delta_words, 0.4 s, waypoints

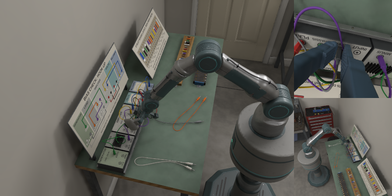R -128 1259 970, -39 92 9, -33 -5 -94, 13. Base. Camera 1328, -4 73 68, 100 5 0

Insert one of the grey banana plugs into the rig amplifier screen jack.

R right 4 up 16 near 2 open 12
